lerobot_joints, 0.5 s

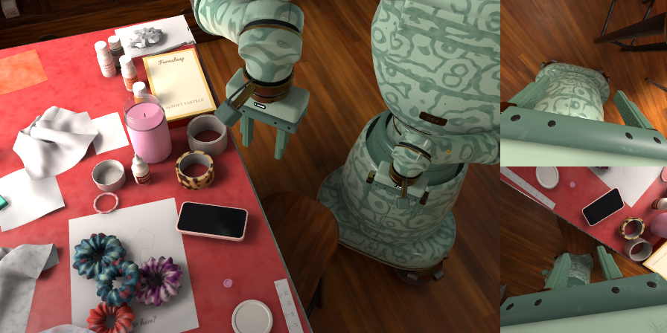R joints 101 43 -64 95 149 -148 112, 545 -246 1007, 3 0 -100, 0 -100 0, 46. L joints 10 -2 -51 104 42 -130 97, 284 -14 615, 0 0 -100, 0 -100 0, 110. Torso joints 220. Camera 970 -63 1578, -53 -26 -81, -45 90 1
{"right_j1.pos": 100.5, "right_j2.pos": 42.7, "right_j3.pos": -63.9, "right_j4.pos": 94.9, "right_j5.pos": 148.7, "right_j6.pos": -148.5, "right_j7.pos": 111.7, "right_grip.pos": 42, "left_j1.pos": 9.6, "left_j2.pos": -2.3, "left_j3.pos": -51.0, "left_j4.pos": 103.9, "left_j5.pos": 42.1, "left_j6.pos": -129.7, "left_j7.pos": 96.6, "left_grip.pos": 100, "t1.pos": 220.2}

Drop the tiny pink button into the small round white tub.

{"right_j1.pos": 103.5, "right_j2.pos": 43.1, "right_j3.pos": -65.0, "right_j4.pos": 95.1, "right_j5.pos": 151.2, "right_j6.pos": -149.2, "right_j7.pos": 112.9, "right_grip.pos": 42, "left_j1.pos": 9.6, "left_j2.pos": -2.2, "left_j3.pos": -51.2, "left_j4.pos": 104.6, "left_j5.pos": 41.7, "left_j6.pos": -129.8, "left_j7.pos": 96.8, "left_grip.pos": 100, "t1.pos": 208.4}
